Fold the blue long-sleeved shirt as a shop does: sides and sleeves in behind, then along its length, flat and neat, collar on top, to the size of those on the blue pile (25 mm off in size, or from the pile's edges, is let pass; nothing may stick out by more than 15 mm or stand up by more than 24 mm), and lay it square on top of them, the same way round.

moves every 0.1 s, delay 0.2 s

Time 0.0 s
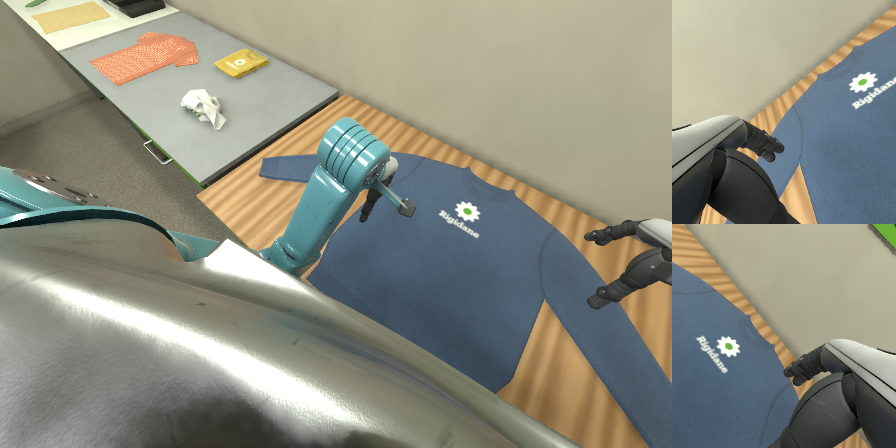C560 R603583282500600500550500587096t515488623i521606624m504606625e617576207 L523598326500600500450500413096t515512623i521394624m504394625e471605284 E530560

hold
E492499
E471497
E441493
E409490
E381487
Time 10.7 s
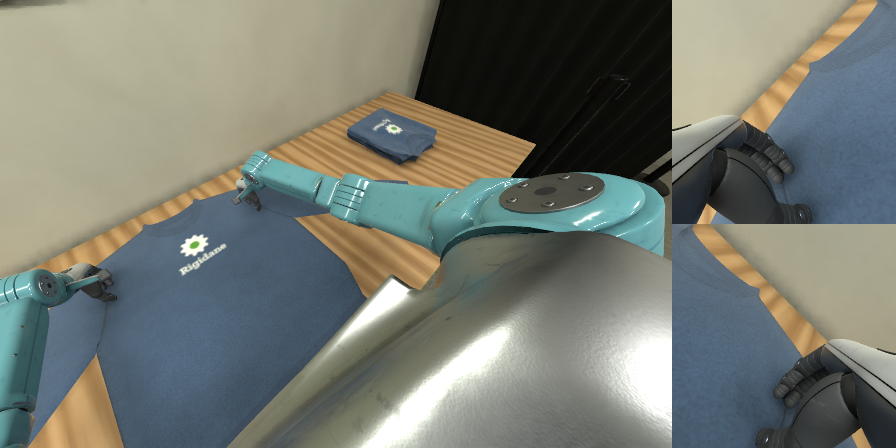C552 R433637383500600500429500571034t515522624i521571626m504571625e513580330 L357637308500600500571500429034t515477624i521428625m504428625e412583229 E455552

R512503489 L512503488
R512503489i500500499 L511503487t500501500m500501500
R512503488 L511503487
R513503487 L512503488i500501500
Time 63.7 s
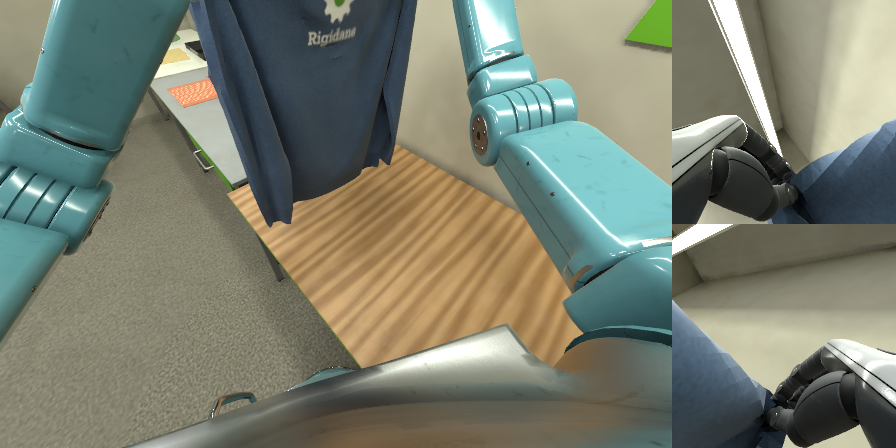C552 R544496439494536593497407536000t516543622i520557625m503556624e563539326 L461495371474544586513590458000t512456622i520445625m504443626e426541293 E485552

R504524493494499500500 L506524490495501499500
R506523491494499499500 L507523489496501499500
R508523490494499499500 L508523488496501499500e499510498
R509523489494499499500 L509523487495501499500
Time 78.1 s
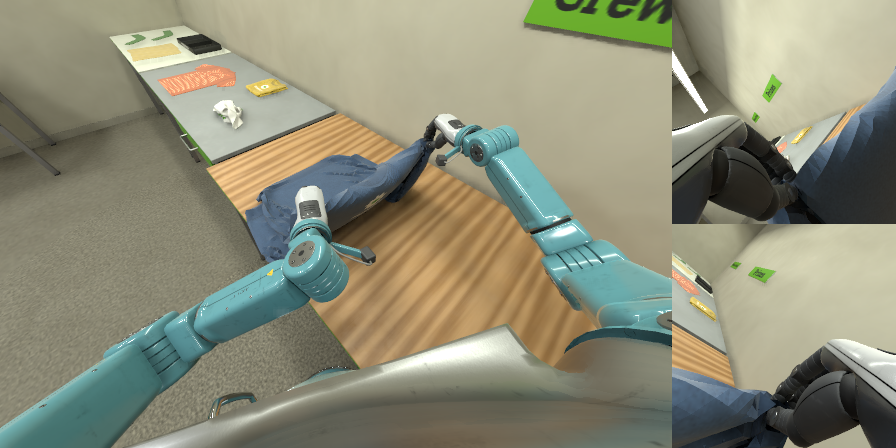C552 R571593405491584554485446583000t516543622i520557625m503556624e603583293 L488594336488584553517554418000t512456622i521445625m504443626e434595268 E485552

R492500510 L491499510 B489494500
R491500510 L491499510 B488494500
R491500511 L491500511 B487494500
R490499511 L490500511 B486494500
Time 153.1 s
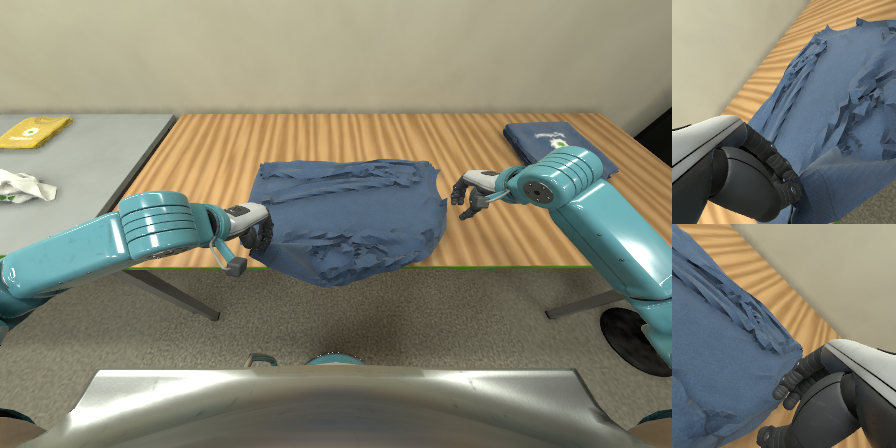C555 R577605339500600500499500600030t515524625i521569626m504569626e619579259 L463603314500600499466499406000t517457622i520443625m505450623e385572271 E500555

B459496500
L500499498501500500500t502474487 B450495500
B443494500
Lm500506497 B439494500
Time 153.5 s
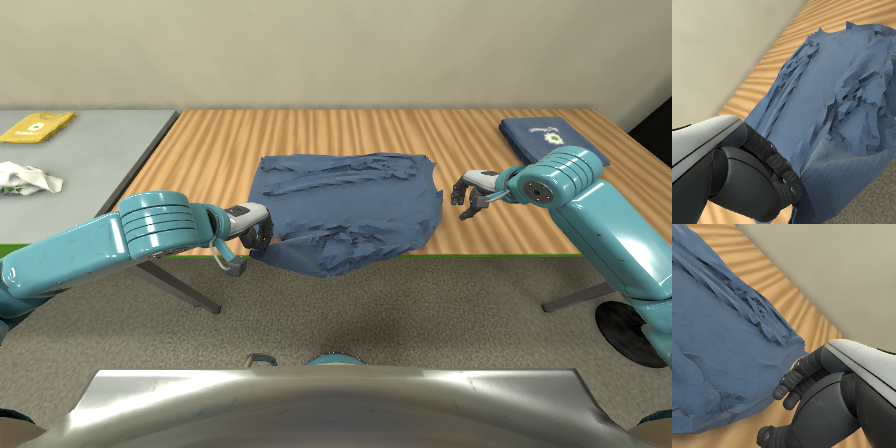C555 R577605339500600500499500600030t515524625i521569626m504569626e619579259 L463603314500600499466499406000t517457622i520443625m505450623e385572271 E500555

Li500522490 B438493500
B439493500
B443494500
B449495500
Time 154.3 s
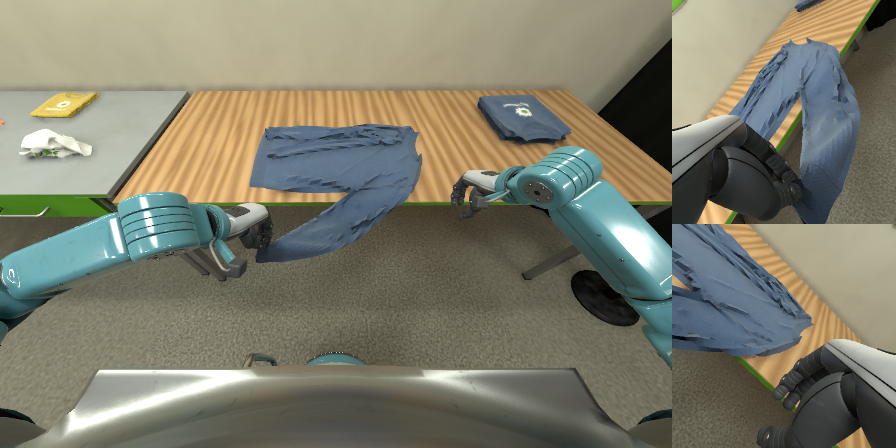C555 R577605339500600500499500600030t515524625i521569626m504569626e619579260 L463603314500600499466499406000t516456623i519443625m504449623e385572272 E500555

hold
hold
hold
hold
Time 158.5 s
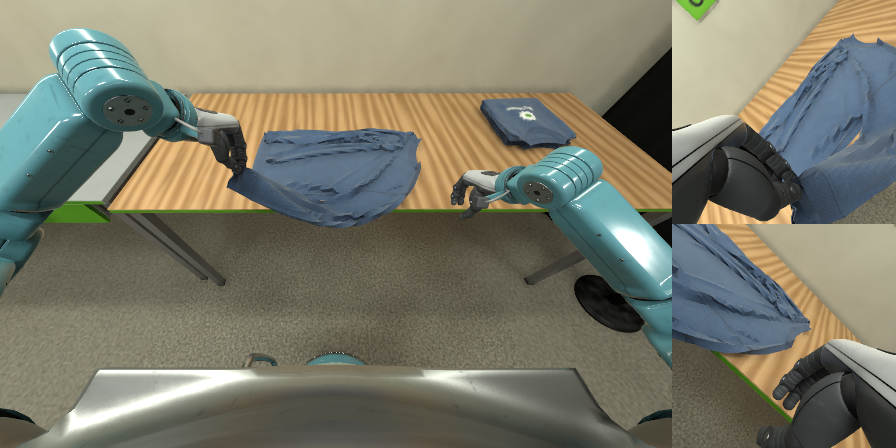C555 R577605339500600500499500600030t515524625i521569626m504569626e619579256 L453575341500600500482500402000t516456623i519443625m504449623e390560283 E500555

B563503500
B561503500
B557503501
B551503501
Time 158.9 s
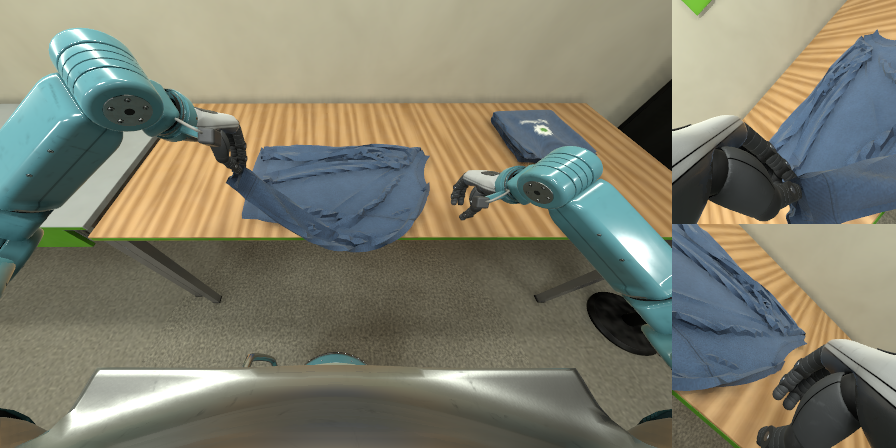C555 R577605339500600500499500600030t515524625i521569626m504569626e619579256 L453575341500600500482500402000t516456622i519443625m504449623e390559282 E500555

B543503501
B533502500
B522501500
B510500500
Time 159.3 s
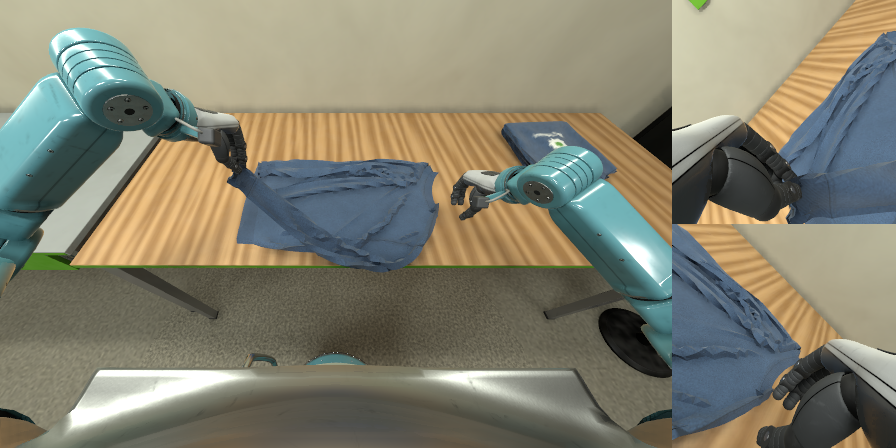C555 R577605339500600499499501600030t515524625i521569626m504569626e619579259 L453575341500600500482500402000t516456623i519443625m504449623e390559285 E500555

hold
hold
hold
hold
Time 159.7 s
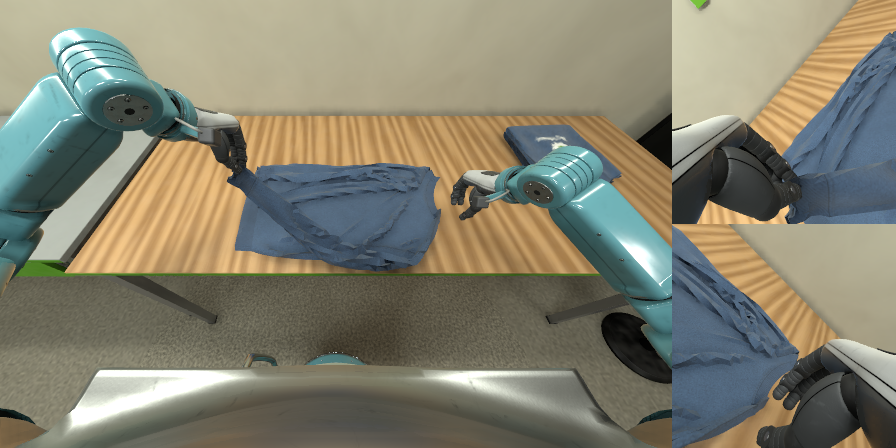C555 R577605339500600500499500600030t515524625i521569626m504569626e619579260 L453575341500600500482500402000t516456623i519443625m504449623e390559286 E500555

hold
hold
hold
hold
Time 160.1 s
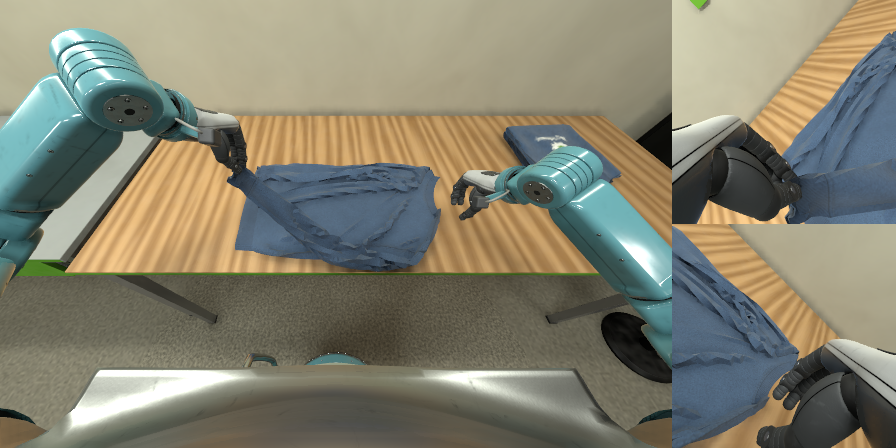C555 R577605339500600500499500600030t515524625i521569626m504569626e619579259 L453575341500600500482500402000t516456623i519443625m504449623e390559286 E500555

hold
hold
hold
L499503505
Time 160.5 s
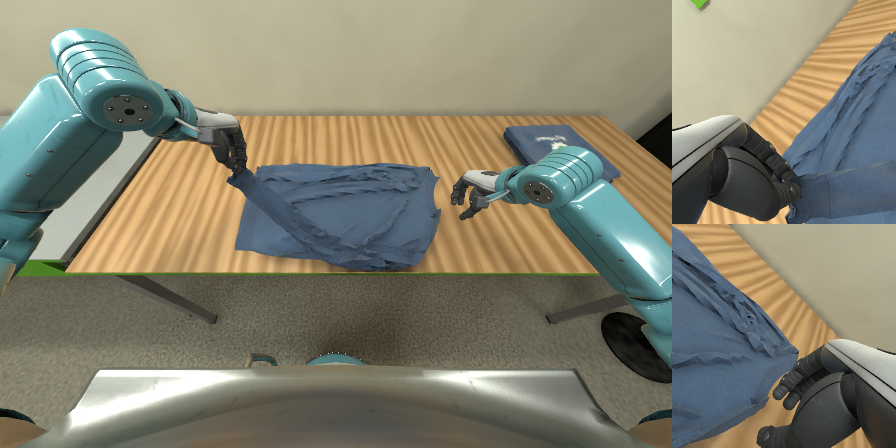C555 R577605339500600500499500600030t515524625i521569626m504569626e619579259 L453575341500600500482500402000t516456623i519443625m504449623e390559286 E500555

L497507511501499500500
L495512518502498500500
L493516522502498500500
L493518526503497499500
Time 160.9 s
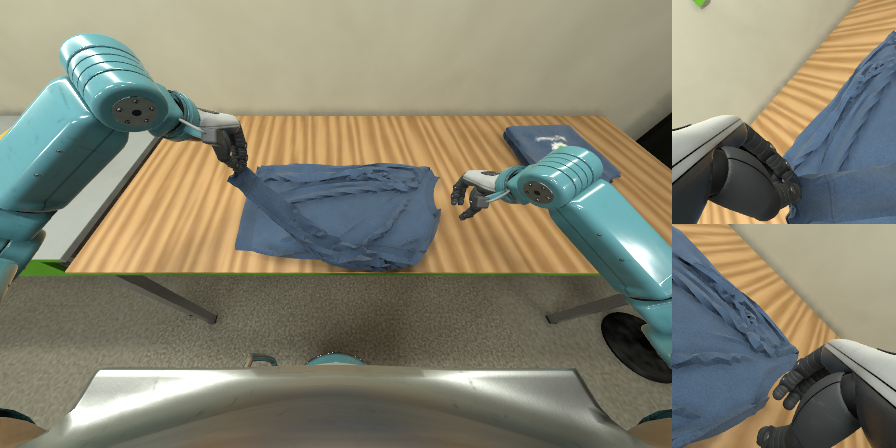C555 R577605339500600500499500600030t515524625i521569626m504569626e619579259 L452577344500600501483501401000t516456623i519443625m504449623e390560286 E500555

L493520527503497499500
L493522526503497500500
L493522526503498500500
L494523525503497500500
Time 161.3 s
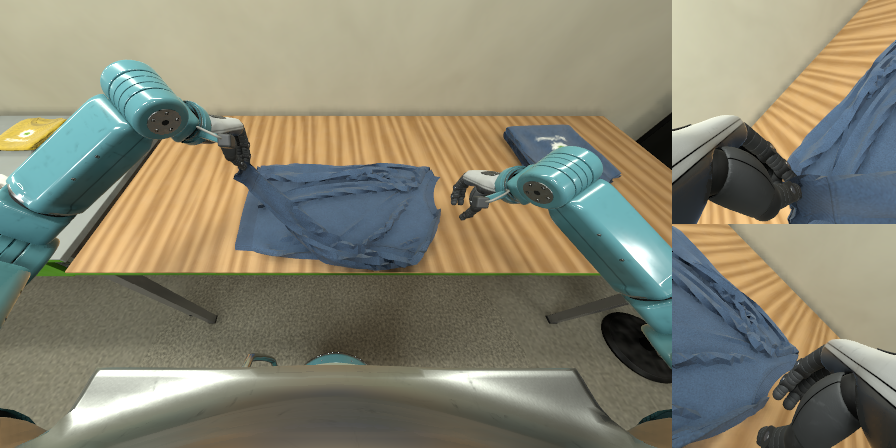C555 R577605339500600500499500600030t515524625i521569626m504569626e619579259 L449585355501600504487504401000t516456623i519443625m504449623e392563286 E500555

L494523524503497500500
L495524523503497500500
L495525523502497500500
L496526523501497500500
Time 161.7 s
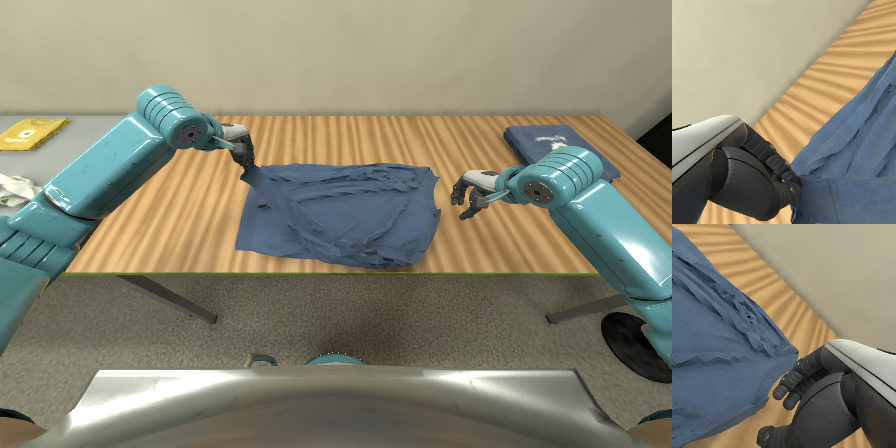C555 R577605339500600500499500600030t515524625i521569626m504569626e619579259 L446595366500600507491507401000t516456623i519443625m504449623e395567286 E500555

L496526522501497500500
L496527521501497500500
L496528520500497500500
L497528519500497500500
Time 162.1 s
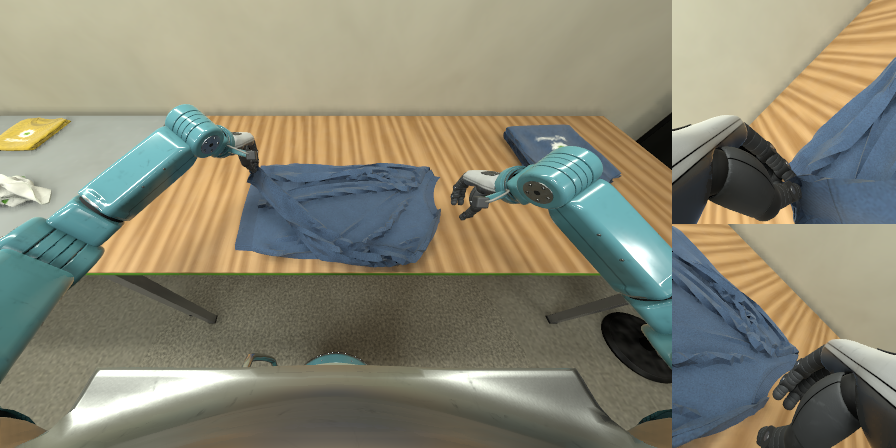C555 R577605339500600500499500600030t515524625i521569626m504569626e619579259 L444606375500600508495508400000t516456622i519443625m504449623e400571288 E500555

L498526517
L498521513501498500500
L499515509
L499507504
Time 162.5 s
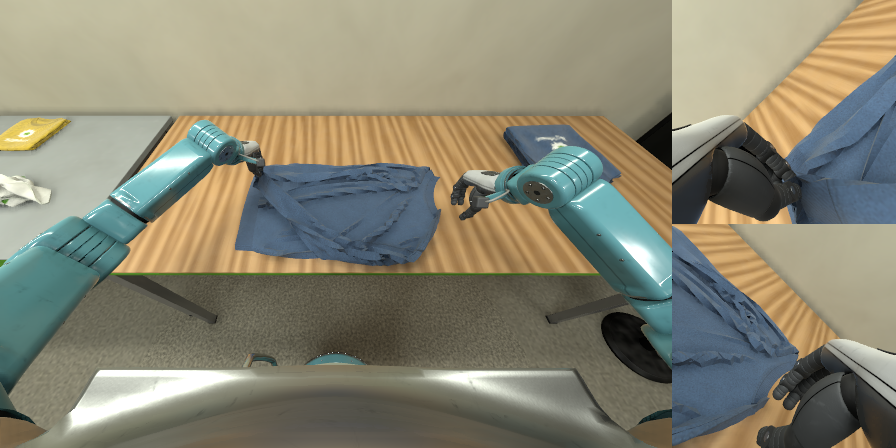C555 R577605339500600500499500600030t515524625i521569626m504569626e619579259 L443617383500600508499508400000t516456622i519443625m504449623e406574291 E500555

L500502501
hold
hold
hold
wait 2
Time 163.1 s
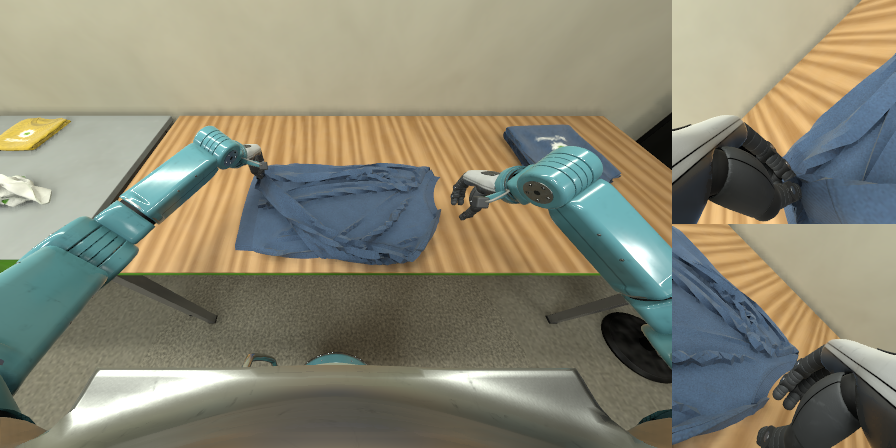C555 R577605339500600500499500600030t515524625i521569626m504569626e619579259 L443620385500600509500509400000t516456622i519443625m504449623e408575292 E500555

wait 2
L499503503
L498507506501500500500
L497511509502500500500
L496515511503499500500
L496516512503500500500
L495516512503500500500
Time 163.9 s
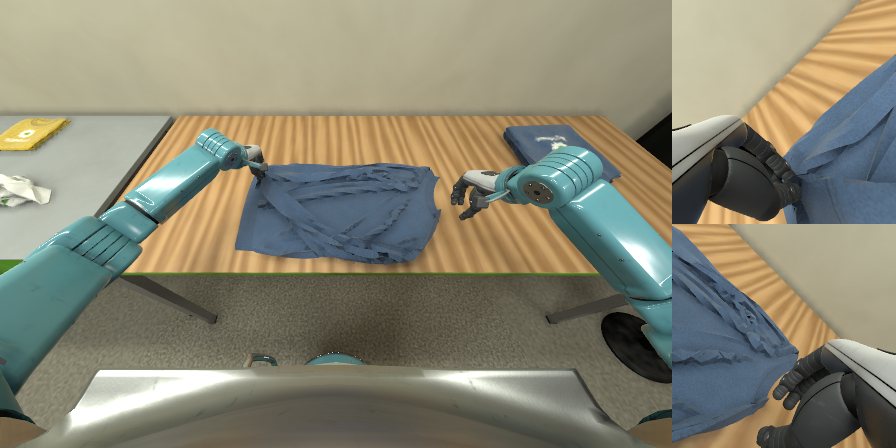C555 R577605339500600500499500600030t515524625i521569626m504569626e619579259 L442623387500600510500510400000t516456622i519443625m504449623e410575292 E500555

L495516511
L496517510
L497518510501500500500
L496518509
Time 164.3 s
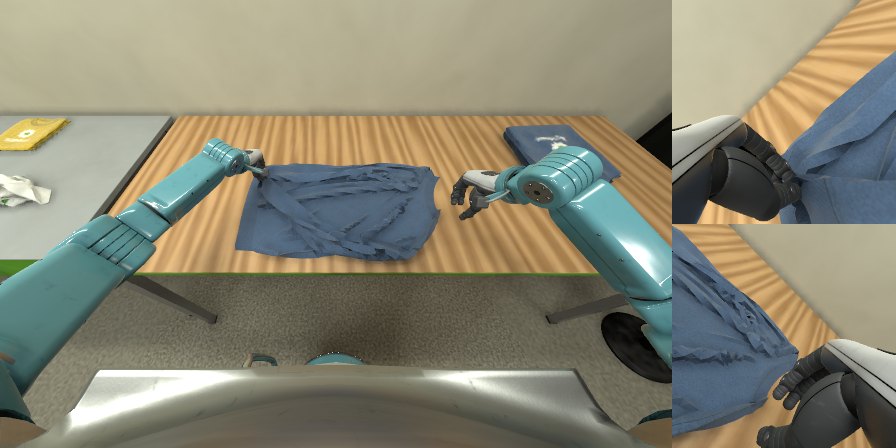C555 R577605339500600500499500600030t515524625i521569626m504569626e619579259 L440630392500599513500513401000t516456622i519443625m504449623e415576294 E500555

L497515507
L498511505
L499506503t502484493i501514494m501501499
Lt500502499i502501498m500491501
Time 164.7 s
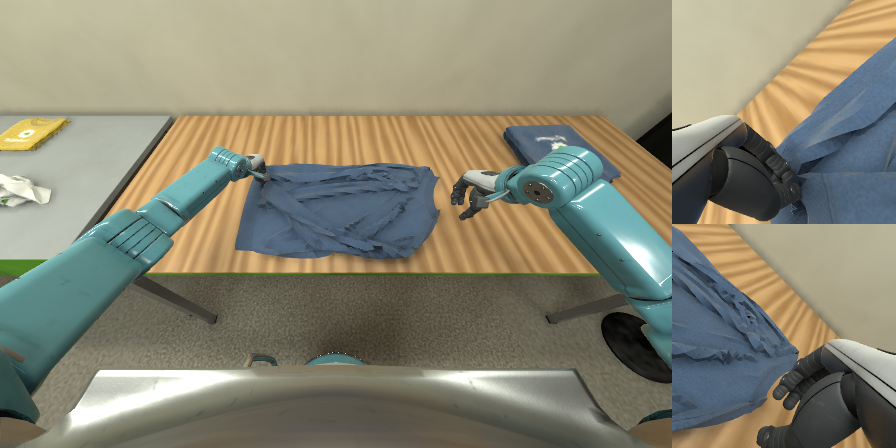C555 R577605339500600500499500600030t515524625i521569626m504569626e619579259 L439637396500599514500514401000t516456622i519443625m504449623e421576296 E500555

Lt499516502i502491500m500486502
Lt498518502i501489501m500485502
L499501500t498516502i500490501m500491501
Lt499506500i500497500
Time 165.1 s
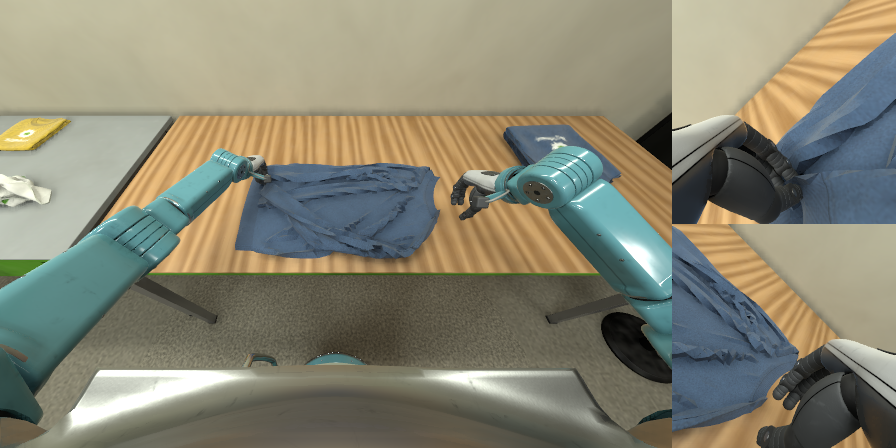C555 R577605339500600500499500600030t515524625i521569626m504569626e619579259 L439638396500599514500514401004t516461623i521441624m504441624e423576297 E500555

Lt500501500
hold
hold
hold
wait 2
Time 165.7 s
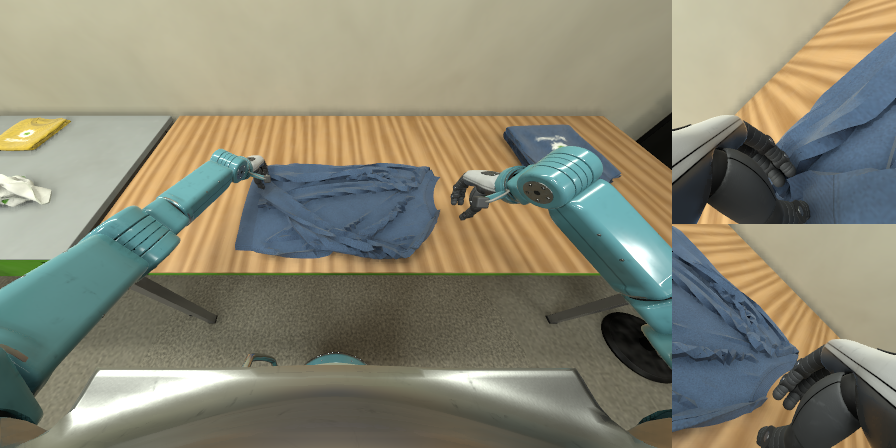C555 R577605339500600500499500600030t515524625i521569626m504569626e619579259 L438639396500599514500514401026t515474624i521433625m504432625e423576297 E500555

L500500501
L500499501t500503500i500497500m500497500
L500493500499500500500t500504500i500496500
L498486499498500500500m500497500
L495478497496500500500e485490501
L493473495495500500500
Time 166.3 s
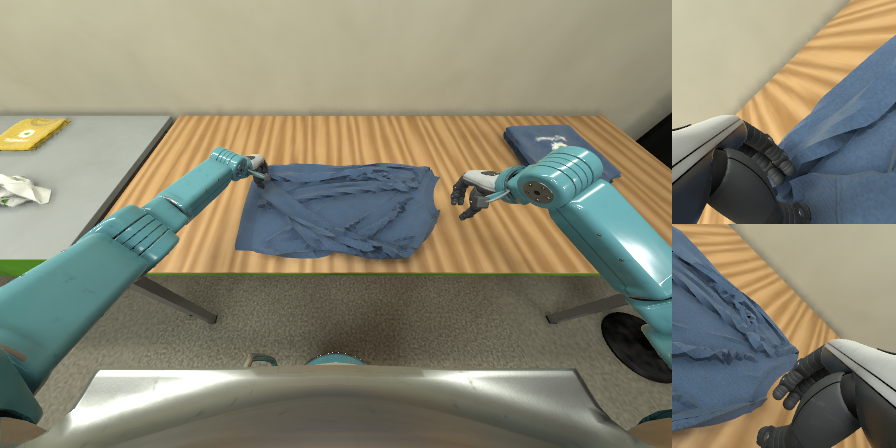C555 R577605339500600500499500600030t515524625i521569626m504569626e619579259 L438636396500599513500513401033t515477624i521429625m504429625e422575297 E500555

L490473492495500500500
L487476488496500500500
L483477483497500500500
L480479478
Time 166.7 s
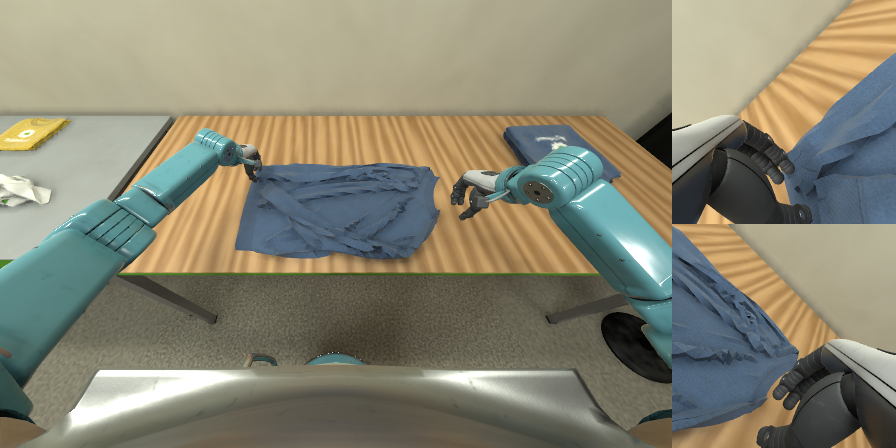C555 R577605339500600500499500600030t515524625i521569626m504569626e619579259 L435626394500600507500507400034t515478624i521429625m504429625e415572297 E500555

L477481474498500499500
L476483470497500499500
L476485468497500500500
L478488467
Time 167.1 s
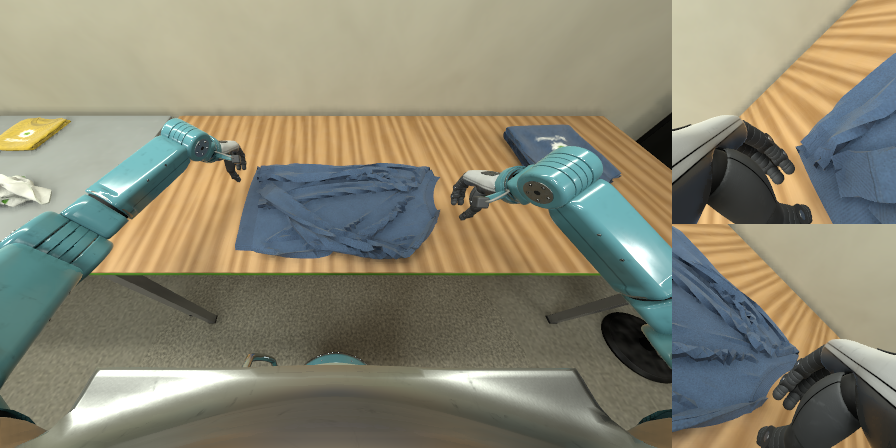C555 R577605339500600500499500600030t515524625i521569626m504569626e619579259 L426617384500600504500504400034t515478624i521429625m504428625e402570290 E500555

L482492466498500500500
L486495466497500499500
L490498466
L493500466e478490474
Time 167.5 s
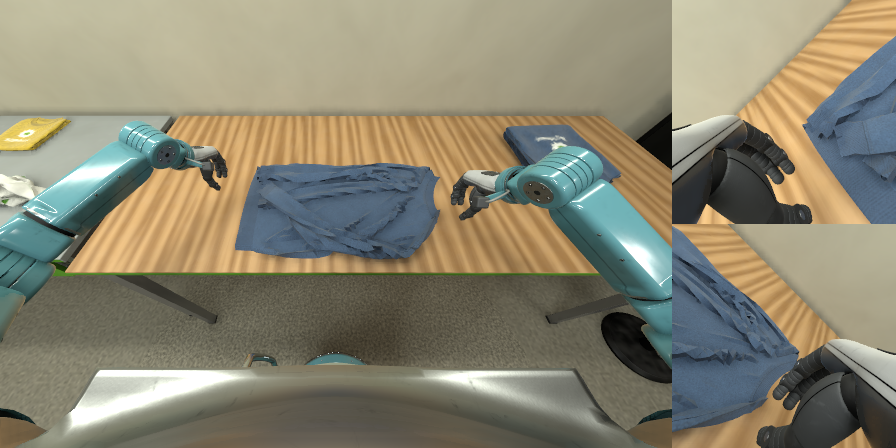C555 R577605339500600500499500600030t515524625i521569626m504569626e619579259 L418613369500600502500502400034t515478624i521429625m504428625e389568279 E500555

L495502465
L496503465
L497504466
L498504468
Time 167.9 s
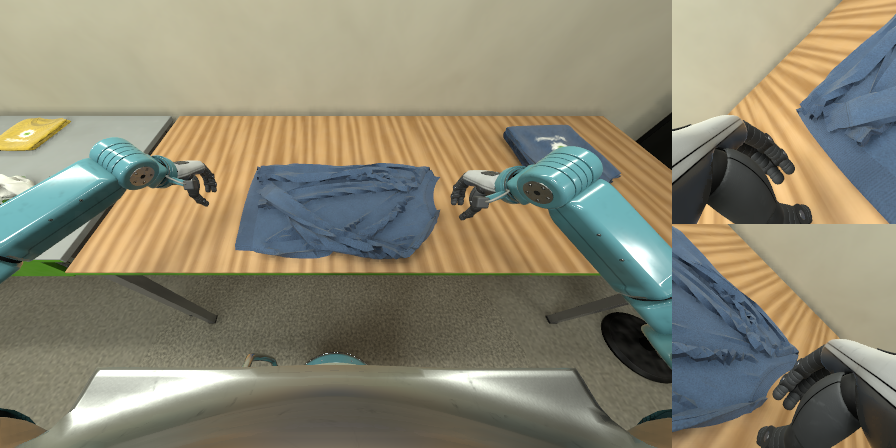C555 R577605339500600500499500600030t515524625i521569626m504569626e619579259 L415613355500600501500501400034t515478624i521429625m504428625e379565268 E500555

L498505474
L499504482
L500502491
hold
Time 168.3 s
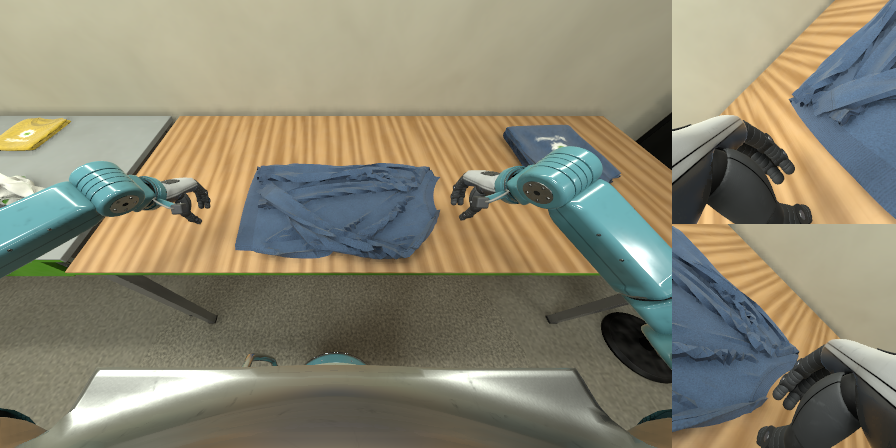C555 R577605339500600500499500600030t515524625i521569626m504569626e619579259 L414615342500600500500500400034t515478624i521429625m504428625e373560258 E500555

hold
hold
R495501497t500499500i500501500m500501500 L505501499t500498500m500501500
R490503494 L511502497t501492498i500504499m500503499
R484506490 L518503494t500497500i500502500m500502500
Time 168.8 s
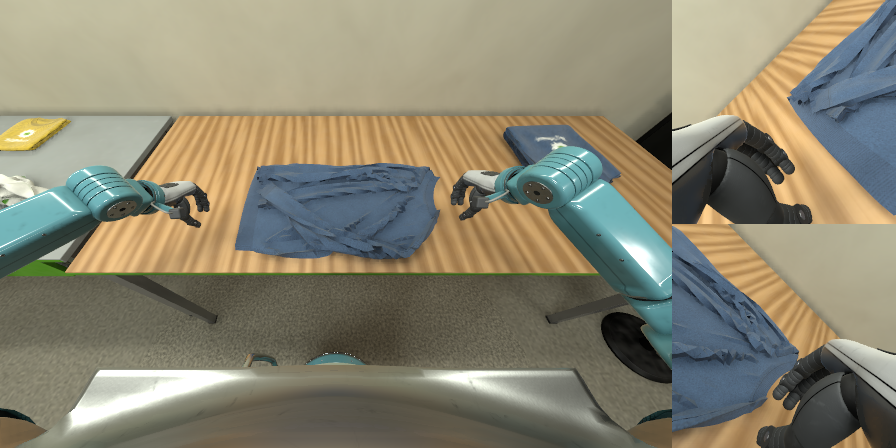C555 R577605339500600500499500600030t515524625i521570626m504569626e619579259 L414615341500600500500500400034t515478624i521429625m504428625e372559256 E500555

R479509488 L523504493t500495500i500503500m500502500
R477511487 L525507493500501501500t501488498i499507499m500504499
R478513487500501500500 L524509493t500499500i500501500m500501500
R479514488 L523510493t500506501i500498501
